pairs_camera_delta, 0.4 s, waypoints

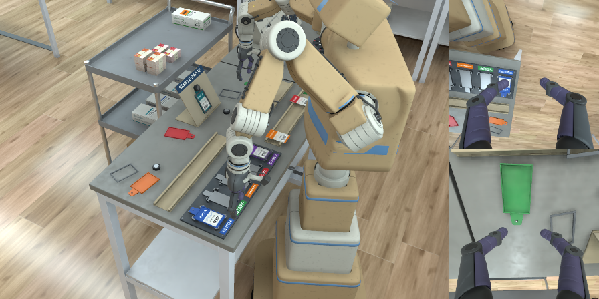R 93 -345 2117, 1 76 65, -53 55 -64, 57, tips 0 -37 146, 0 36 147. L 36 156 1301, 0 75 66, -29 63 -72, 53, tips 0 35 146, 0 -35 147. Base. Camera 1204, 0 -75 -66

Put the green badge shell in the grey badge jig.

R: position x=-1 y=+1 z=+23 rotation rx=+0.8 ry=+0.1 rz=+0.0 grip=+1 thumb thumb_x=+0 thumb_y=+0 thumb_z=+0 index index_x=+0 index_y=+0 index_z=+0 | L: position x=+0 y=+1 z=+0 grip=-1 thumb thumb_x=+0 thumb_y=+0 thumb_z=+0 index index_x=+0 index_y=-1 index_z=+0 | base forward=+0 left=+0 turn_left=+0.0
